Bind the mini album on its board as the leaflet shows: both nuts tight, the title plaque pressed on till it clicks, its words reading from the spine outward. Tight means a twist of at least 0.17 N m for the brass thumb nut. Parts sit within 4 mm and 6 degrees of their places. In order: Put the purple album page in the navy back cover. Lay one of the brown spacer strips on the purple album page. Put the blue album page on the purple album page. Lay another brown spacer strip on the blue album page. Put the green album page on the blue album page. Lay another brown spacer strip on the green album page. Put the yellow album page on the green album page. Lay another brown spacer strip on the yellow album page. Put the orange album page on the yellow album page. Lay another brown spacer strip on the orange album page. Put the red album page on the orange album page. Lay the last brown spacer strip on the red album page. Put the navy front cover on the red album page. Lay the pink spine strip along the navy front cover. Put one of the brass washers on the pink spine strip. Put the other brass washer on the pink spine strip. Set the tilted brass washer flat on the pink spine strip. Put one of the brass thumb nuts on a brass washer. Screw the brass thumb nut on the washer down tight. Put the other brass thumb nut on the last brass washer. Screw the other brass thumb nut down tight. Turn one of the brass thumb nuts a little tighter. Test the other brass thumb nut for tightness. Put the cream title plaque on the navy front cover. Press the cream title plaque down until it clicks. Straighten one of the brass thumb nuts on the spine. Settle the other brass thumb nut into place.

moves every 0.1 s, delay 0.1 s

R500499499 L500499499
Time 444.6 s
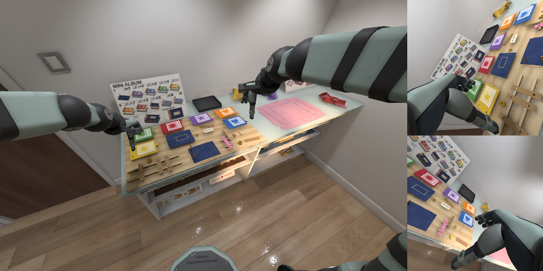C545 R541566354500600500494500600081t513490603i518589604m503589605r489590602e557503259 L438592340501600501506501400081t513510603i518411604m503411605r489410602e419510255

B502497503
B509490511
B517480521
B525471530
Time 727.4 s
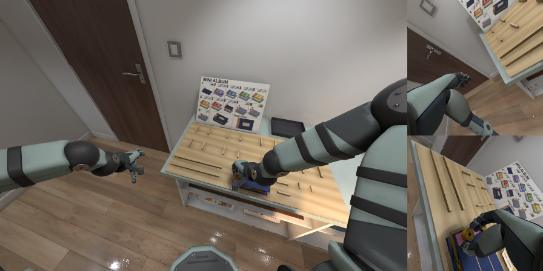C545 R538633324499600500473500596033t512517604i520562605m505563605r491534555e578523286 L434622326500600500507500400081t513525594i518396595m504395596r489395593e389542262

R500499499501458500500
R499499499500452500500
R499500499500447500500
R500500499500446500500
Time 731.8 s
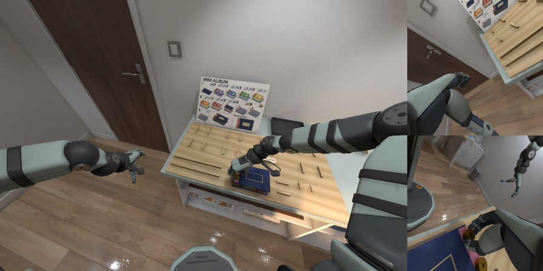C545 R538634324499600499400499499016t511524604i520554605m505552604r491535548e589533288 L435622326500600500507500400081t513525594i518396595m504395596r489395593e389542262

R502500499500555500500r500501499
R502500499500552500500
R501500499500546499500
R501500499500541499500e461484512
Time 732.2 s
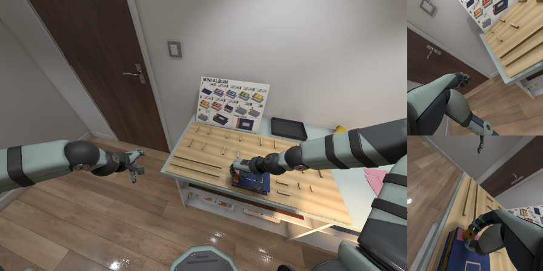C545 R538634324499600499431500573016t512524604i520554605m505552604r491536547e592529284 L434621326500600500507500400081t513525594i518396595m504395596r489395593e389542263

R501500499500538499500
R501501499500536500500
R501501498500535500500
R501501498500536500500
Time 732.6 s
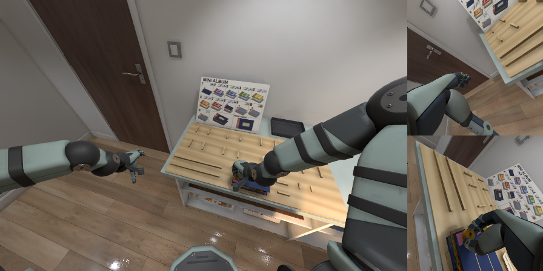C545 R538634324500600500477500597016t513524604i520554605m505552604r491536547e569522288 L435622326500600500507500400081t513525594i518396595m504395596r489395593e390542263

R501501499500539500500
R501501499500541500500
R502501499500545500500
R502501499499551500500e470512502
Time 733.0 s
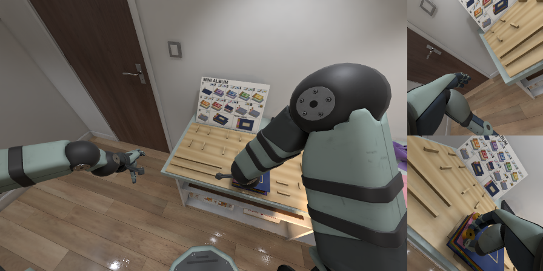C545 R539634324500600501539499592016t512524604i520553605m505551604r491536547e541521288 L435622326500600500507500400081t513525594i518396595m504395596r489395593e390542263

R501501499499554500500e490517513
R501501499500555500500e499521518
R502501499500556500500
R502501498499556500500
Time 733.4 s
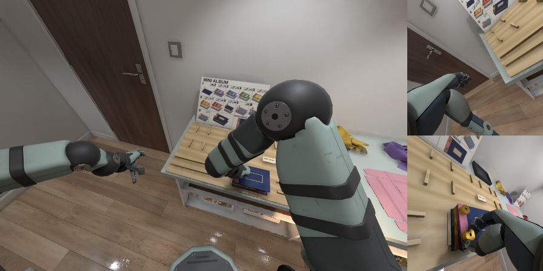C545 R539634324500600501588499547016t512523604i520553605m505551604r491536547e534528291 L435622326500600500507500400081t513525594i518396595m504395596r489395593e390542263

R501501498499556500500
R501501499499556501500t504515496m500497499
R501501499499556501500
R501501499500555501500
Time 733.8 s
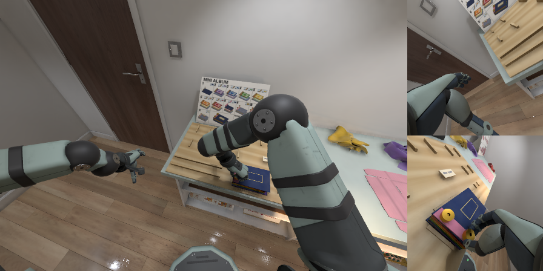C545 R539634323501600501589499455016t512523604i520553605m505551604r491536547e536537298 L435622326500600500507500400081t513525594i518396595m504395596r489395593e390542263

R501501499500555501500
R502501499499555501500e543518513
R502500499499546501500
R502500499499532501500
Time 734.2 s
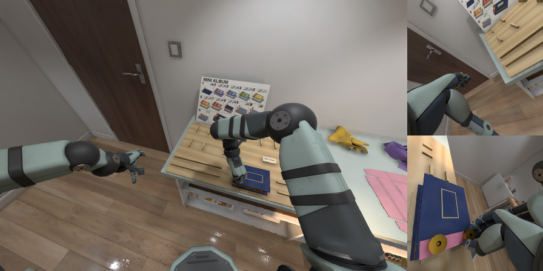C545 R538634323501600500528500404016t512523604i520553605m505551604r491536547e550545305 L435622326500600500507500400081t513525594i518396595m504395596r489395593e390542262

R503500499500517501500
hold
R502500499500502501500
hold
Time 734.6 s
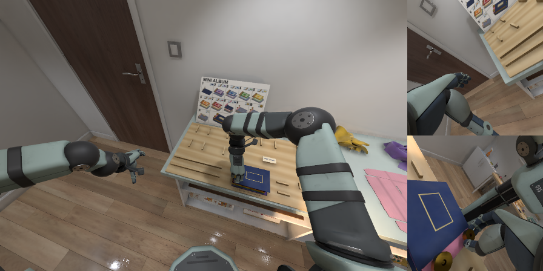C545 R538634323501600500498500400016t511523604i520553605m505552604r491536547e560548306 L435622326500600500507500400081t513525594i518396595m504395596r489395593e390542262

Rt505514496
R503500499500499501500t502507498i500496499m500498499
R503500499500498501500t500499500i500499500m500499500
R503500499500497501500i500501500m500501500
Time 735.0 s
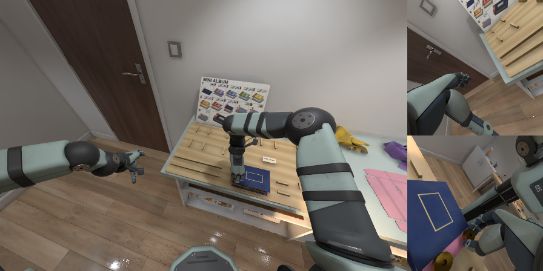C545 R538634323501600500497500400017t511523604i520553605m505552604r491536547e560548306 L435622326500600500507500400081t513525594i518396595m504395596r489395593e390542262

R502500499500496501500t500499500
R502500499500492500500i500501500m500502500
R502499499500486500500t501499500i500502500m500502500
R501499499500473501500t501495500i500505500m500506500r500500501
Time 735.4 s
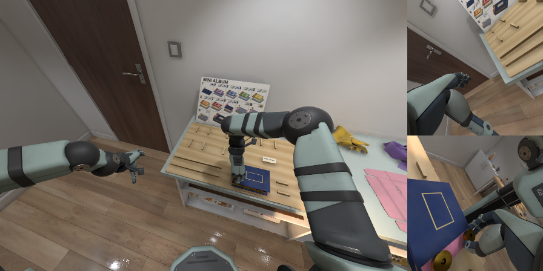C545 R538634323501600499505499400020t511521604i520554605m505553605r491536547e557547306 L435622326500600500507500400081t513525594i518396595m504395596r489395593e390542262

R501499499500458501500t501494500i500506500m500509500r500499504
R501498499501449500500t501496500i500506500
R501498498501446500500m500504500r500499504
R502498498500446500500r500499504
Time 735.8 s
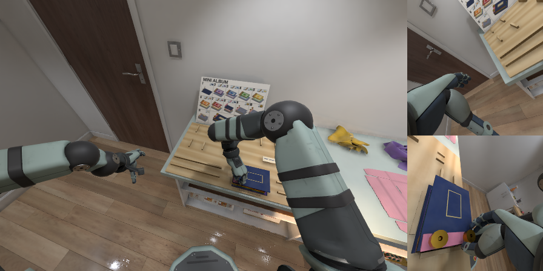C545 R538634323501600500559500419032t512516604i520560605m505562605r491535550e542541302 L435622326500600500507500400081t513525594i518396595m504395596r489395593e390542262

R502498499500447500500r500499504
R501499500500447501500
R501500499500447501500
R501500499501447500500e504483488
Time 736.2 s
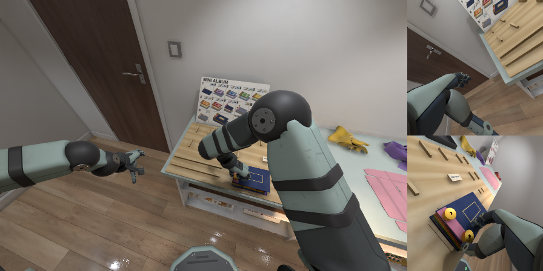C545 R539633324500600500599500489034t512516604i520562605m505563605r491534554e532531293 L435622326500600500507500400081t513525594i518396595m504395596r489395593e390542262

R501499500501447500500
R501499501500446501500
R501499500500446501500
R500499499501451501500
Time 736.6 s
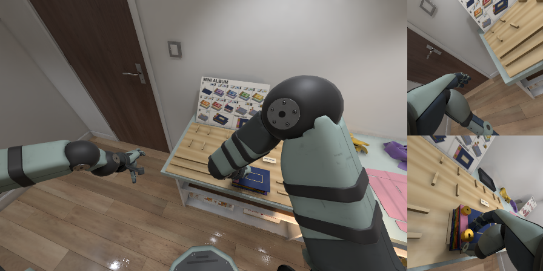C545 R539633324501600500575500566034t512516604i520562605m505563605r491534555e536524288 L435622326500600500507500400081t513525594i518396595m504395596r489395593e390542263

R500500500501457501500
R500500500500461501500
R501499500500463500500
R502499500501464500500
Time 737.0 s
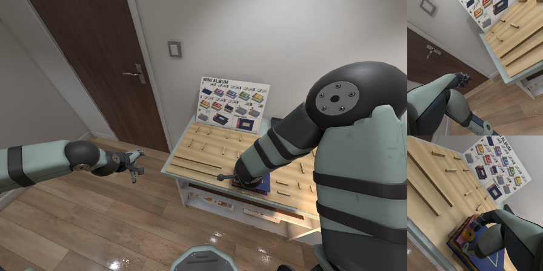C545 R538633324500600500524500597034t512516604i520562605m505563605r491534555e553520289 L435622326500600500507500400081t513525594i518396595m504395596r489395593e390542263

R501499499501465500500
R501499499500464500500
R500499500500462500500e552517487
R500499500501460501500
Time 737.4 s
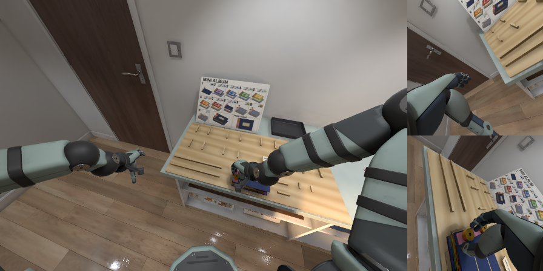C545 R538633324500600500464500593034t512516604i520562605m505563605r491534555e583525286 L434622326500600500507500400081t513525594i518396595m504395596r489395593e389542262

R500499499501455500500
R500500499500449500500
R500500499500446500500
R500499499500446500500
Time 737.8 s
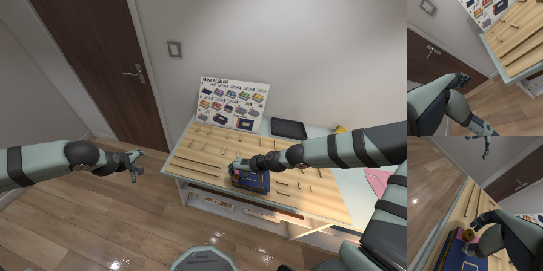C545 R538633324500600500413500550034t512516604i520562605m505563605r491534555e594531283 L434621326500600500507500400081t513525594i518396595m504395596r489395593e389542263

R500499498500446500500
R500500498500446500500
R499500497500447500500
R499500497500446500500
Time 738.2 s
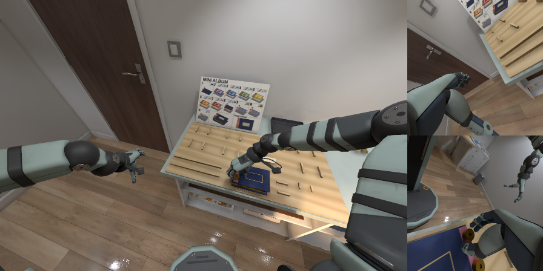C545 R538633324500600500402500480034t512516604i520562605m505563605r491534555e584533291 L434622326500600500507500400081t513525594i518396595m504395596r489395593e389542262

R500501498499446500500
R500501498499447500500
R500501498500447500500
R501501498500448500500
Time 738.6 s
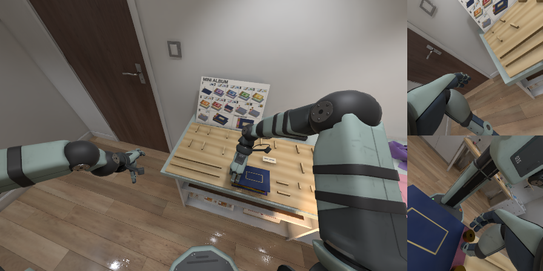C545 R538633323500600499458499409034t512516604i520562605m505563605r491534555e561535299 L435622326500600500507500400081t513525594i518396595m504395596r489395593e389542262

R501500498500460500500
R501500498500475500500
R502500499500487500500
R502500500500493500500
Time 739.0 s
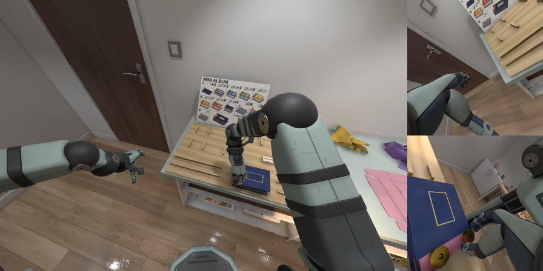C545 R538633323501600499517499402034t512516604i520562605m505563605r491534555e538536298 L435622326500600500507500400081t513525594i518396595m504395596r489395593e390542262

hold
hold
hold
Rt500502500i500498500m500498500
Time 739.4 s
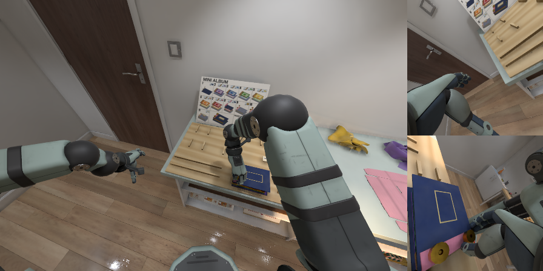C545 R538634323501600499524499403034t512516604i520562605m505563605r491534555e535536297 L435622326500600500507500400081t513525594i518396595m504395596r489395593e390542262

R500499499t500504500i500496500m500496500
hold
R501499499501501500500t500504500i500496500m500496500
R501500499501507500500i500496500m500496500
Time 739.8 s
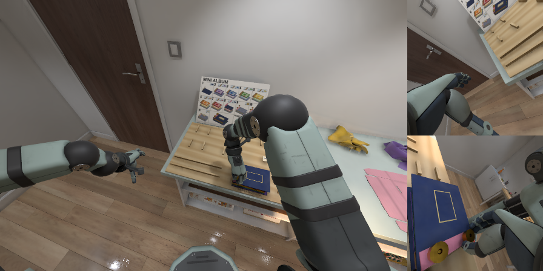C545 R538633323501600499523499403027t512519604i520558605m505559605r491534555e535536297 L435622326500600500507500400081t513525594i518396595m504395596r489395593e390542262

R501500499500517500500t500503500i500496500m500496500
R501500500500534500500t500503500i500496500m500496500
R502500500500548501500t500503500i500496500m500496500
R502500499500553501500t500498500i500500501m500496500
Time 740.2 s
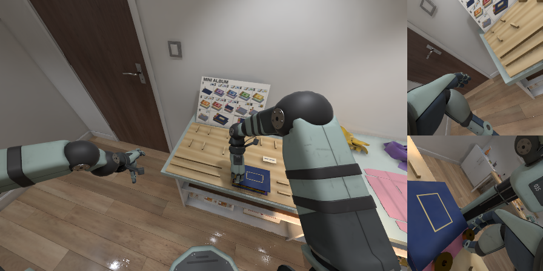C545 R538634324501600500485500401020t512522604i520555605m505554605r491534555e546535300 L435622326500600500507500400081t513525594i518396595m504395596r489395593e390542262

R501499499500554500500t501500500m500501500e565499492
R500499499500555500500t501506499i499497499m500497499
R500499499500554500500t502514497i499494498m500494498r500500498
R500499499500554500500t502517495i499492497m500492497
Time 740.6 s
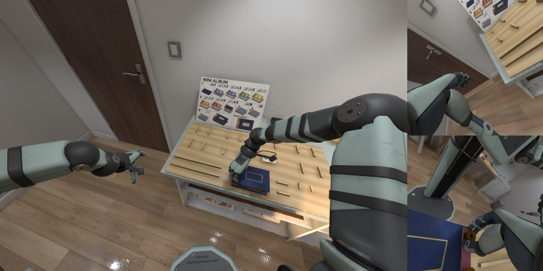C545 R538634323500600499417500445019t512522604i520553605m505554605r491534555e574535297 L434622326500600500507500400081t513525594i518396595m504395596r489395593e389542262

R500499500500554500500t502514496i499494498r500500498
R500499500500554500500t502514496i499494498m500492497r500500498
R501499500500554500500m500492496r500500498e523497480
R501499500500555499500r500500498
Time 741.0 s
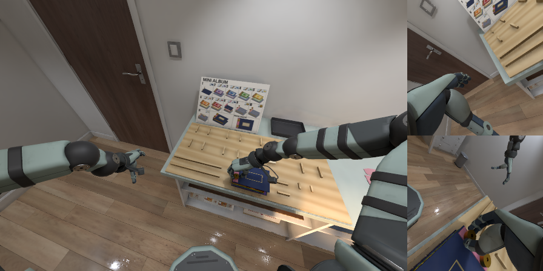C545 R537634323499600499403500524017t512524604i520552605m505554605r491534552e591533287 L434622326500600500507500400081t513525594i518396595m504395596r489395593e389542262

R501499500500554499500m499491496r500500498
R502500500501548499500
R502500500501542499500t501513496r500501498
R502500500500539499500
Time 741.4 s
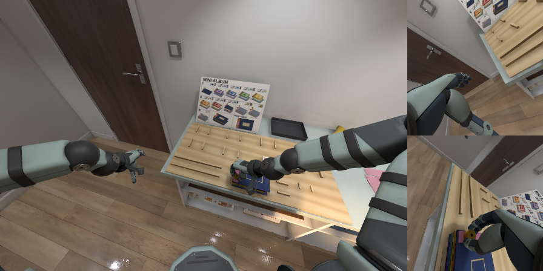C545 R538634324499600500447500585017t513524604i520553605m505554605r491534550e590529284 L435622326500600500507500400081t513525594i518396595m504395596r489395593e390542263

R502500500500537499500
R502501500500535499500t500513496m500492497r500501498
R502501500500535499500e430493506
R503500499500537499500
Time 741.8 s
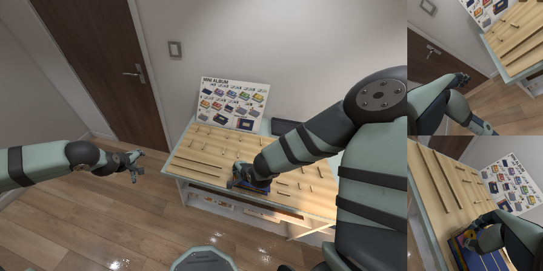C545 R538634324499600500493500600016t514524604i520553605m505554605r491535548e565521289 L435622326500600500507500400081t513525594i518396595m504395596r489395593e390542262

R503500499500540499500t499512496i499494498m500493497
R503500499500543499500t499514496i499493498m500492497
R503501499500549500500
R503501498500553500500i499494498
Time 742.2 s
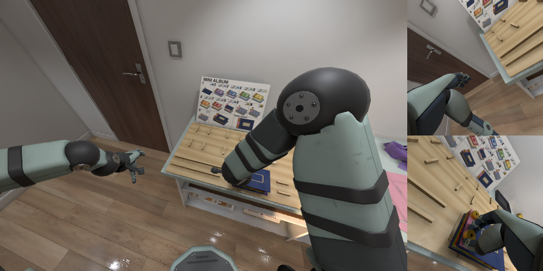C545 R538634324500600500558500582017t513524604i520552605m506554605r491536547e539522288 L435622326500600500507500400081t513525594i518396595m504395596r489395593e390542263

R503500498500555499500m499493497
R503500498499556500500
R502501497499555500500
R502501497499555500500
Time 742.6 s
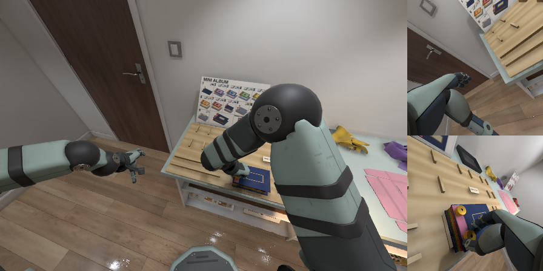C545 R539634324500600501599500512016t512523604i520551605m505553605r491536547e532528290 L435622326500600500507500400081t513525594i518396595m504395596r489395593e390542262

R501500497499555500500
R501500497499555500500
R500501498500555501500
R500500498500554501500
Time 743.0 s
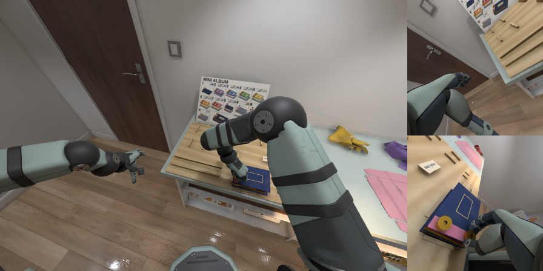C545 R539634324501600500581499442016t512523604i520551605m505553605r491536547e536537298 L435622326500600500507500400081t513525594i518396595m504395596r489395593e390542262

R500500498500555501500
R500500498499549500500
R500500499499534500500
R500500499500519500500
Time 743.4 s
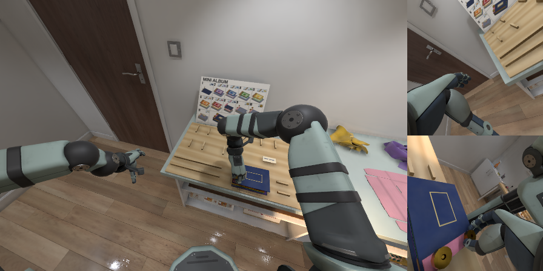C545 R538634323501600499508499400016t512524604i520552605m505554605r491536547e554546305 L434622326500600500507500400081t513525594i518396595m504395596r489395593e389542262

R500499499500508500500
hold
R500500499
hold
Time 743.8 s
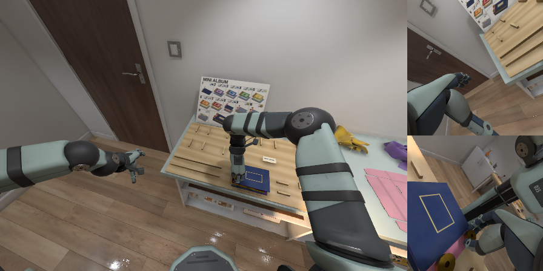C545 R538634323501600499497499400016t511524604i520552605m505554605r491536547e560548306 L435622326500600500507500400081t513525594i518396595m504395596r489395593e389542262

Rt501509497i499497499m500495498
R499500499501499500500t500502500i500499500m500499500
R499500499501497500500t500499500i500501500m500501500
R500499499500496501500
R500499499500493501500t500499500i500501500m500501500
